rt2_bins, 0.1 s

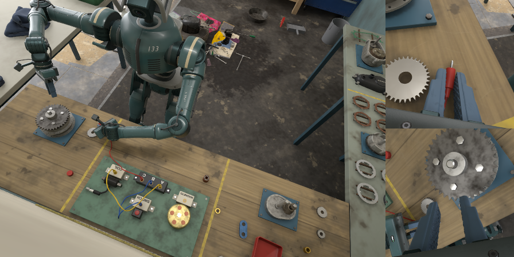R 382 -326 208, 37 15 -92, -38 -88 -30, 26. L 365 -143 22, -32 -69 -65, -90 43 -1, 12. Base. Camera 787 416 1039, -50 -9 -86, -35 93 10

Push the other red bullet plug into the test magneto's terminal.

0 128 128 128 128 128 128 194 131 136 136 134 121 124 255 128 128 128
